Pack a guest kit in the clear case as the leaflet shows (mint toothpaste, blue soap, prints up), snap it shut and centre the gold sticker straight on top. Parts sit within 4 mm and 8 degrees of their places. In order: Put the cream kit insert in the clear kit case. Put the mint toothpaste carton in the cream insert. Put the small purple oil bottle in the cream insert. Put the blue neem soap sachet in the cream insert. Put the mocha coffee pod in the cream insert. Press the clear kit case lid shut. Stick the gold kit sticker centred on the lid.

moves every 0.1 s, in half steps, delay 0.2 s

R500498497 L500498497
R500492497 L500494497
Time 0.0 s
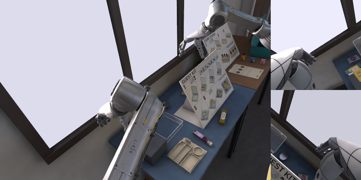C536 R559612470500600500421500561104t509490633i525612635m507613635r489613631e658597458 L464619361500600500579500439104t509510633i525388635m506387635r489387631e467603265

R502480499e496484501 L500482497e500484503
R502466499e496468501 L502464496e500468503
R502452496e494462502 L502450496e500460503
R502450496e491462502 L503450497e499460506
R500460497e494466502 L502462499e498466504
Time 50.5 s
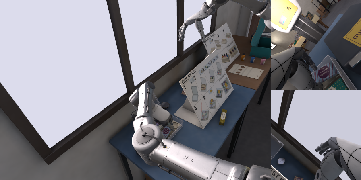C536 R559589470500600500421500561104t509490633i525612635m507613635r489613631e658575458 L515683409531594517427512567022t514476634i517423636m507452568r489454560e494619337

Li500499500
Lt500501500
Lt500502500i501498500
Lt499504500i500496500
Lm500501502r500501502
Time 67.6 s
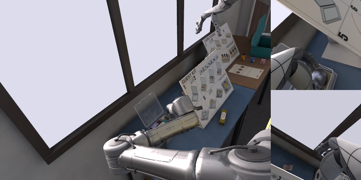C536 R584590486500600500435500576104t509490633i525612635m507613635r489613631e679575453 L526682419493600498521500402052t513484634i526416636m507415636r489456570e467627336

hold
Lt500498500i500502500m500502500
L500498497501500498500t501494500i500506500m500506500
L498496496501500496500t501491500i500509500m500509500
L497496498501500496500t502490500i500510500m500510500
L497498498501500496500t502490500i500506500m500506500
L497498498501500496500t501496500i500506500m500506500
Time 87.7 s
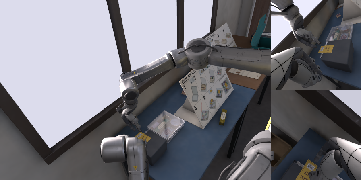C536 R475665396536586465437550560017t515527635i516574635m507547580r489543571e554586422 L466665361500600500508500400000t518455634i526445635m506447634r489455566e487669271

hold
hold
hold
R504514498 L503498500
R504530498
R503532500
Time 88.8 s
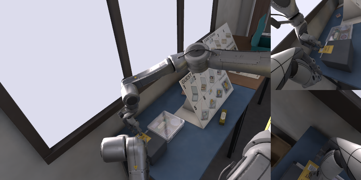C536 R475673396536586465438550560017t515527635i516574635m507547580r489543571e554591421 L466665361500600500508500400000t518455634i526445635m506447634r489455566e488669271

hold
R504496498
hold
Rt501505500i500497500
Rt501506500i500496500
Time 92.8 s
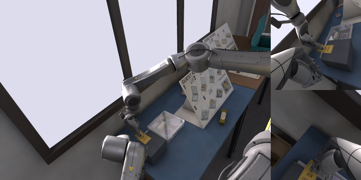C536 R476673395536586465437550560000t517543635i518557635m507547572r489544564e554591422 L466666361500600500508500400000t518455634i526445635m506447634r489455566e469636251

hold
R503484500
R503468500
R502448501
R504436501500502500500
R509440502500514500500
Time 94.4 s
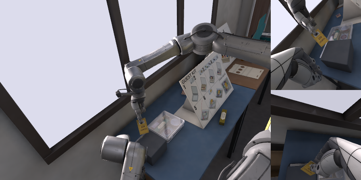C536 R482653399511585449484552584000t517544634i518557635m507547572r489544564e562574430 L466665361500600500508500400000t518455634i526445635m506447634r489455566e469635250

R527496514498544499500
R527498514497544498500
R526498513497544498500
R527500511498544499500
R527500511497544500500
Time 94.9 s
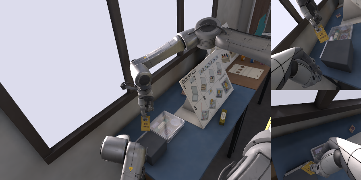C536 R488652403489584448522554582000t517544634i518557635m507547572r489544564e567570435 L466665361500600500508500400000t518455634i526445635m506447634r489455566e469635250

R527500511497544500500
R526502513497544500500
R524504511498544499500
R525504510498544499500
R525504507497544500500t500506498r500501500
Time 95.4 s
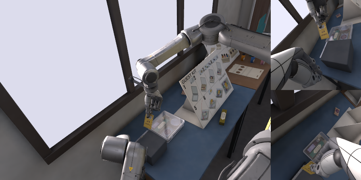C536 R493653407467583455554556564000t517544634i518557635m507547572r489544564e573569440 L466665361500600500508500400000t518455634i526445635m506447634r489455566e470635250

R524506509497544500500e514494508
R524508509497544500500
R524506509499544502500t500506498
R523506510499546502500t500506498
R522508507497546500500t500506498
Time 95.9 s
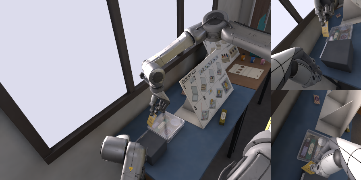C536 R499655410451582472575557534000t518544634i518557635m507547572r489545564e577567443 L466666361500600500508500400000t518455634i526445635m506447634r489455566e469635250

R521510506497544500500t500506498
R519510508499544502500t500506498 L503498502
R521510509499544502500t500506498 L511500519
R521510506499544502500t500506498 L521500537500502500500
R519512508500544503500t500506498 L531500558500508500500
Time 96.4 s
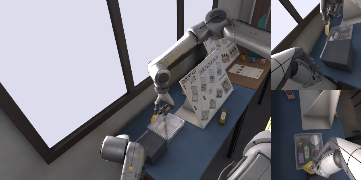C536 R504658413442581495581558498000t518545634i518557635m507547572r489545564e580566445 L466665361500600500508500400000t518455634i526445635m506447634r489455566e469636251

R518512506500544503500t500506498 L538500574500514500500
R518512506499544502500t500506498e498492496 L544500583500524500500
R518514506499544502500t500506498 L547500589500532500500
R516514505500546503500t500506498 L547498591502536501500
R515514504500544503500t500506498 L548498591502538501500
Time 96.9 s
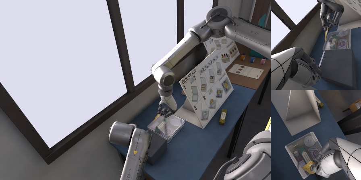C536 R508662416443580519572560465000t518545634i518557635m507547572r489545564e582563445 L474666378500600500497500400000t518455634i526445635m506447634r489455566e465641270

R515514504499542502500t499506498 L547500589503536500500
R515516504499540502500t499506498 L547504589503536500500
R511528499502524501500t499506498 L547506591501536498500
R511536493t499506498 L546508590501534498500
R517532488t499506498 L541514584503526500500
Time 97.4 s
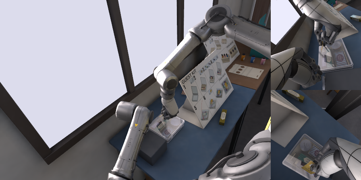C536 R512666419455579541550561438000t518545634i518557635m507547572r489545564e580562443 L487667403500600499463499407000t518455634i526445635m506447634r489455566e463642298

R523524480t499506498 L537518575502518501500
R528518474t499506498 L532516559502510501500
R526516474t499506498 L523514541
R517510485t499506498 L511510522
Rt499506498
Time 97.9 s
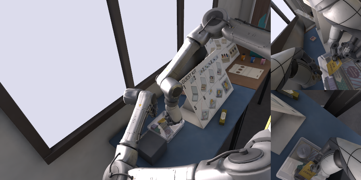C536 R517674415456579543548562437000t518545634i518557635m507547572r489545564e577564442 L497672425500600499443499418000t518455634i526445635m506447634r489455566e468641323

Rt499506498
Rt499506498
Rt499506498
R503494502500496500500t499506498
R503490505500492500500t499506498
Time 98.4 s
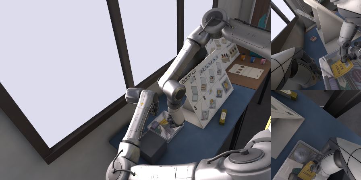C536 R518676413456579543548561437000t518545634i518557635m507547572r489545564e577564441 L499673428500600500443500418000t518455634i526445635m506447634r489455566e469642325

R502496507499490502500t499506498
R502506507500488500500t499506498
Rt499506498
R503500500500498500500t499506498
Rt499506498
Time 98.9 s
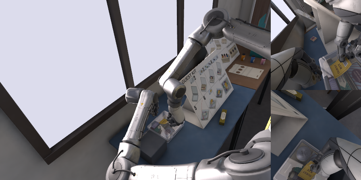C536 R518676414453579539553561441000t518545634i518557635m507547572r489545564e579565443 L499673428500600500443500418000t518455634i526445635m506447634r489455566e469642325

Rt499506498
Rt499506498 L505498497
R503502500t499506498 L519502489
R501506498t499506498 L532508479
R501510498t499506498 L541512474
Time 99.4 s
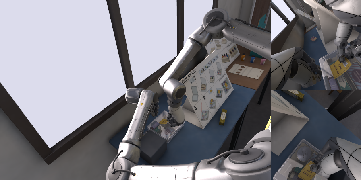C536 R519676414452579539553561442000t518545634i518557635m507547572r489545564e579565443 L499673428500600500443500418000t518455634i526445635m506447634r489455566e469642325

R503510500500498500500t499506498 L544514471
Rt499506498 L532518479
Rt499506498 L517522491
Rt499506498 L508518496
Rt499506498 L504514498
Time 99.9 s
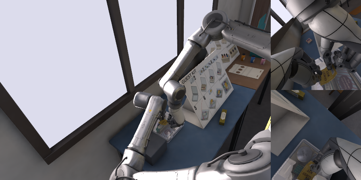C536 R519678414452579538554561442000t518545634i518557635m507547572r489545564e578567444 L508677422500600500443500418000t518455634i526445635m506447634r489455566e471647320

Rt499506498 L501512498
Rt499506498 L501510498
Rt499506498 L501510498t500493498i498504499m500502499
Rt499506498 Lt502483493i497509496m500507496r500500499
Rt499506498 Lt503473488i496513494m499511494r500500498
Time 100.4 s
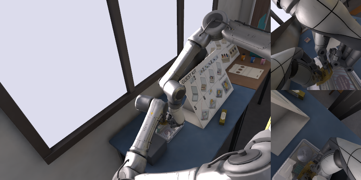C536 R519678415452579539554561442000t518545634i518558635m507547572r489545564e578567444 L509681422500600500443500418000t518455634i526446635m506447634r489455566e472649320

Rt499506498 Lt503474488r500499497
Rt499504498i500497499 Lt503475488r500499497
Rt500501500i500499500 Lt503476488r500499497
Rt500499500i500501500 Lt502476488m500506496r500499498
Lt502476489
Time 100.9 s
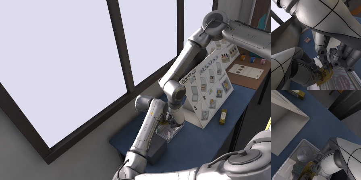C536 R519678415452579538554561442000t518544634i518558635m507547572r489545564e578567444 L509681422500600500443500418000t518453633i526446635m506452632r489454562e472649320

Rt500499500i500501500 Lt502476489
Rt500499500i500501500 Lt502477489i496513494
Rt499497500i499504500 Lt503485494i498508497m499501500r500499498
Rt499492500i499508500m500500502r500499502 Lt501493497i499504498m499497501
Rt498490500i498513500m500499504r500499505 Lt500501500i499500500m499494503r500499498
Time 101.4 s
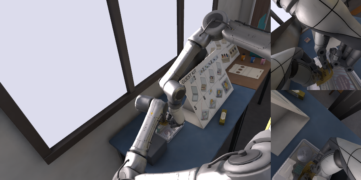C536 R519678415452579539554561442000t517543634i518559635m507547572r489545564e578567444 L509681422500600500443500418000t518452633i526446635m507453632r489453561e472649320

Ri499513499m500498504r500499505 Li499500500r500501502
R502496497i498510499m500499504r500499504 Li500499500r500502504
Rt500498500i499508500 Lt500500499r500502505
Rm500501502r500500502 Lm500495502
Rm500501502r500500501 Lt502490496i499505499m499500500r500501502
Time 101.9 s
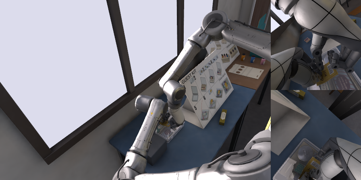C536 R518678415452579539554561442009t516533634i517571634m507546577r489544569e578567444 L509681422500600500443500418000t518454633i526445635m506451633r489454561e472649320

Ri499504501 Lt504480491i497510496m499506496
R503498500i499502501 Lt505476489i496512495m500509495r500499498
Ri499501501 Lr500499497
Ri499500501 Lt504478490
R501498498i499499501 Li496513494r500499498
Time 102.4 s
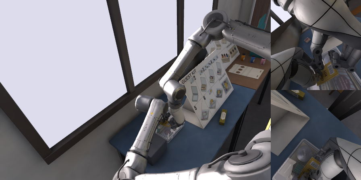C536 R519678414452579539554561442013t515532634i516575635m507546580r489544571e578567444 L509681422500600500443500418000t518452632i526446635m504453631r489455564e472649320

R504498498 Lt504482492i497511495m500502499r500499498
R507500495i500499501 Lt502491496i498507497m501498501r500499497
R508500493i500498500 Lt500500499i499502499m502494503
R509500492 Lt499504501i499500501m502493504r500499500
R511500493i500499500 Lt499503500r500501503
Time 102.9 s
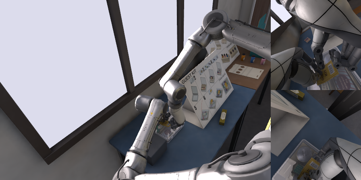C536 R519678414452579538554561442012t515532634i516573636m507547580r489544571e578567443 L509681422500600500443500418000t519451632i527445635m505454631r489453559e472649320

R511498493i500498499 Li500499500m500495503r500502504
R513498490 Li501498500r500502504
R514498488 Lt500501500m500494503r500501503
R509498492
Li501496501r500500501
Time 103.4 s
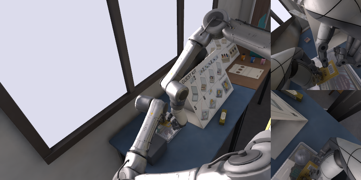C536 R522678412452579539554561442010t515532634i516570635m507547580r489544571e578565443 L509681422500600500443500418000t518455632i526447635m506452632r489455563e472649319

R501498498 Lt502489496i500501499m500503498r500500501
Lt504479491i498506496m499509495r500500499
Lt505474489i497509495m499510494r500499498
Lr500499497
Lm501504498
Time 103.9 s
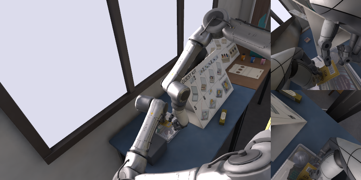C536 R522678411452579539554561442010t515532634i516570635m507547580r489544571e578565443 L509681422500600500443500418000t518454632i526447635m505449633r489455565e472649320

R501500498 Lt504481491i495512495r500499498
hold
hold
Lt504481491i495513494
Lt502488495i496509496m501499501r500499498
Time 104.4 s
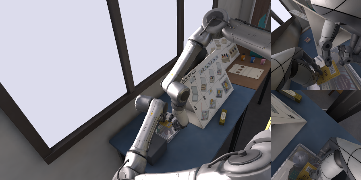C536 R522678411452579539554561442010t515532634i516570635m507547580r489544571e578565443 L509681422500600500443500418000t519449631i528445635m505456630r489453561e472649320

R507490495t499496500i500504500 L504502498t501497499i497505499m501495503
R514476488t499493500i500507500 L507490495t499505501i498500500m501492504r500499498e503502502
R523462480 L512484489i499501500r500501501
R534454473498500499500 L523488477r500502503
R547452466495502496500 L524498476r500502505
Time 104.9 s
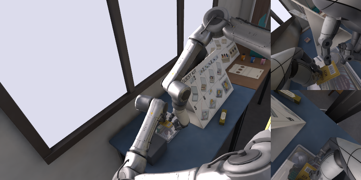C536 R524675409452579538554561442016t515528634i516573635m507547580r489544571e579563442 L509680421500600500443500418000t519450632i527443636m506453631r489452559e472649320

R561452462493502492500e528464504 L517506485
R564456461490500490500e529468505 L509510495t499504500m500494503r500501503
R564458461490500490500e532474508 L504512498
R556464465492500491500 L501512498
R544472474495500493500
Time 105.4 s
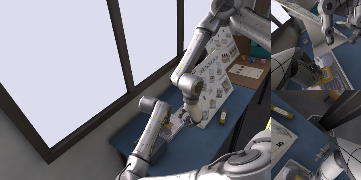C536 R537663400456583535556556439021t514525634i516577635m507547580r489544571e585551442 L513680417500600500443500418000t518451631i527443637m506453631r489455564e473651317

R528482484495500496500 L500502497
R512492492 L504490495
L512484489m500495503
L523488477m500495503
L524498476
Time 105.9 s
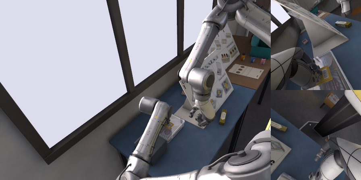C536 R547657394459586531559550436021t514525634i516577635m507547580r489544571e590547443 L514680417500600500443500418000t518453631i527444636m506451632r489455565e473651317

L515506484
L508512493
L504514498
L503510500
L501508498
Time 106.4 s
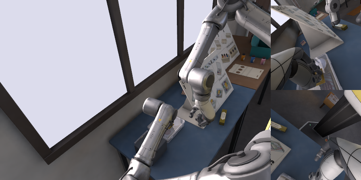C536 R547657394460586531559550436021t514525634i516577635m507547580r489544571e590547443 L518680413500600500443500418000t518455631i527444636m506447634r489455565e473653314

hold
hold
L498488499t500499500
L498466499
L500448497t499505501i501496500m500495500r500500502
